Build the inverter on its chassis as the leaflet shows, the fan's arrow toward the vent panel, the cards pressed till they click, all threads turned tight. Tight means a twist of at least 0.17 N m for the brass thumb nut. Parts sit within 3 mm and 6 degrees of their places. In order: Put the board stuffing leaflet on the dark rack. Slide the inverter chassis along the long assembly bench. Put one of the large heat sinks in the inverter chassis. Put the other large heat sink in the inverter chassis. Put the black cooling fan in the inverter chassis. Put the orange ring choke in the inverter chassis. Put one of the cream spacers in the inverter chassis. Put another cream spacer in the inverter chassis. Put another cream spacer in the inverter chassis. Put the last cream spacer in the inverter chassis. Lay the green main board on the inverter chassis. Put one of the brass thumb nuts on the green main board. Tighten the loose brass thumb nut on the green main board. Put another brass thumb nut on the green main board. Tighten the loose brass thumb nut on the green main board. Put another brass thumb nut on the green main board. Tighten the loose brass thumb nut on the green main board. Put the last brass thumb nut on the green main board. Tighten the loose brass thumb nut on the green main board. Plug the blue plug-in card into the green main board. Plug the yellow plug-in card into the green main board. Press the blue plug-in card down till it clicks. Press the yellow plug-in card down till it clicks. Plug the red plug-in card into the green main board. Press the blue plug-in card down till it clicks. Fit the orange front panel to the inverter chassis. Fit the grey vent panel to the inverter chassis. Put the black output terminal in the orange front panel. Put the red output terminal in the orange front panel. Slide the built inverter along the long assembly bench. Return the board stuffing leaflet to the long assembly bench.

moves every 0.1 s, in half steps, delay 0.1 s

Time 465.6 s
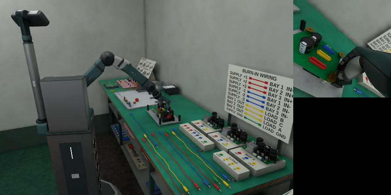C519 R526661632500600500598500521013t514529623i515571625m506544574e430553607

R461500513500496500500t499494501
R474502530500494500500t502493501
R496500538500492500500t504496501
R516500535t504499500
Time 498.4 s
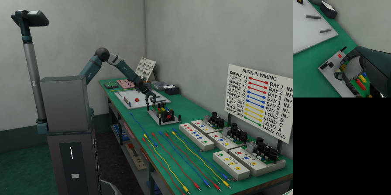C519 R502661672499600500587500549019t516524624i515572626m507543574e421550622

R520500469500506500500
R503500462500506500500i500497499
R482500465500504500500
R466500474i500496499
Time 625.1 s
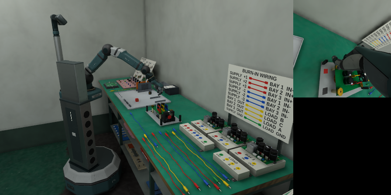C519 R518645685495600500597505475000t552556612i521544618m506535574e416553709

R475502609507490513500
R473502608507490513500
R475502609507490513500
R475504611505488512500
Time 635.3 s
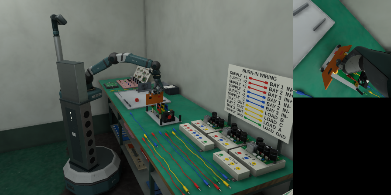C519 R509641675450585482583553519000t535558613i519544618m505535574e428569703

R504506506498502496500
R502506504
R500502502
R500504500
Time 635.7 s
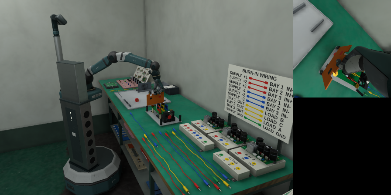C519 R510642677453586482585550517000t535558613i519544618m505535574e427567704

R500512500500500500500
R500514500
R500512502
hold
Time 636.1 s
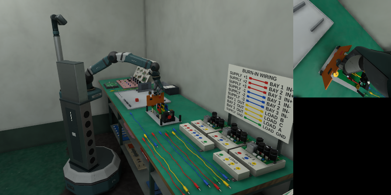C519 R510644677453586482585550517000t535558613i519544618m505535574e428567704

R500502500
hold
hold
R500516504
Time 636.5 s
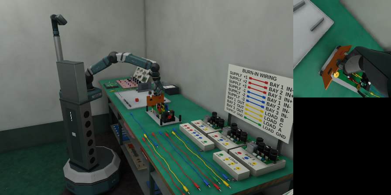C519 R510645677453586482585550517000t535558613i519544618m505535574e428568704

R499534510500498500500
R499546512
R497548508500498500500
R498538504
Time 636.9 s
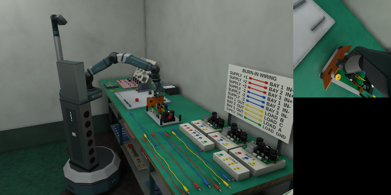C519 R510651679453586482585550518000t535558613i519543618m505535574e429569704

R498526502
R498518500
hold
hold
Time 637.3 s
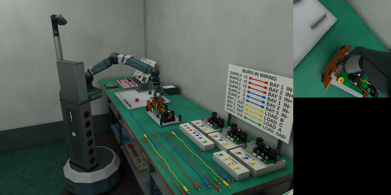C519 R510656679453586481585550518000t535558613i519543618m505535574e429570704

Rt504493503i501500500
Rt506488506
Rt506484507
Rt505487506i501500501
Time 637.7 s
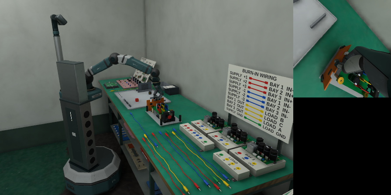C519 R510656679453586481585550518000t541548617i520543617m505535574e430570704

Rt505494502
Rt506506496i500500501
Rt507510493
Rt507510493i499500499
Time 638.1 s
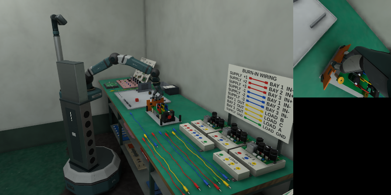C519 R510656679453586482585550518000t547546618i521544619m505535574e430570704

Rt507506494
Rt508503496
Rt508502496i500500499
Rt506502497
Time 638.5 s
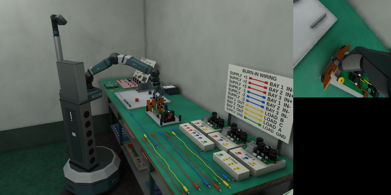C519 R510656679453586481585550518000t556553611i520543618m505535574e430570704

Rt505502496i501500500
R500498498t503501498i500500501
R500492496i500500501
R500478498i500499501
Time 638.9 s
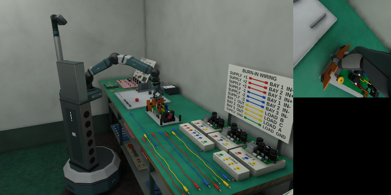C519 R510656679453586481585550518000t562555607i520544618m505535574e430570704

R500462500t496501502
R497460514t493501503
R494468532t492501503i500500499
R490482561502502502500t494501502
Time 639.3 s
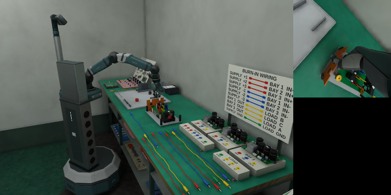C519 R509648682453586481585550518000t556556610i521543618m505535574e427566706

R484494587
R483500603504502504500t498501501
R483502605
R483502605502500502500
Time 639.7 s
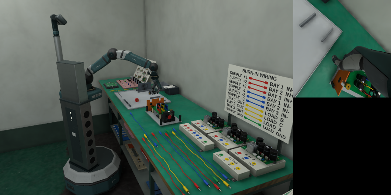C519 R506648699451586484584551518000t553557611i520543618m505535574e425562712

R481502605502500502500
R481502605502500504500
R481502605502498504500
R483502605502498504500
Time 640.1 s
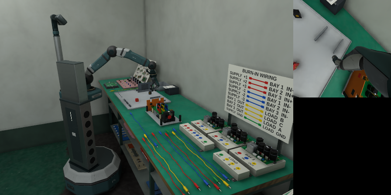C519 R503648721450585485583552520000t553557611i520543618m505535574e423558721

R481502605
R481502605502498504500
R481502605
R483502605502498504500
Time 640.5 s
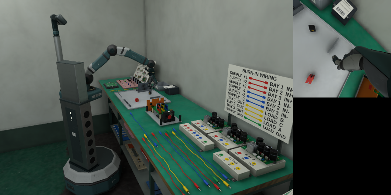C519 R498649746448584485581554522000t553557611i520543618m505535574e421556733

R483502605
R483502605500498504500
R481502605
R481502603500498502500
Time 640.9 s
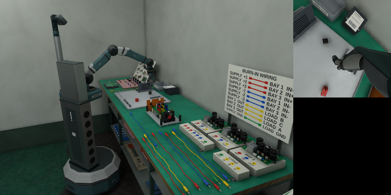C519 R495649765446583484579556523000t553557611i520543618m505535574e421558740

R483502605500498502500
R483502605500500504500
R483502605500500504500
R481502603
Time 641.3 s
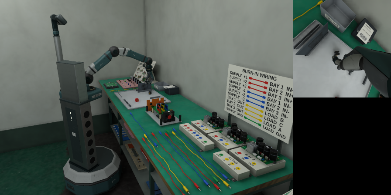C519 R491649787444581484578558523000t553557611i520543618m505535574e421562750

R481502601500500502500
R484500589500500502500
R487502575498500502500
R490500553
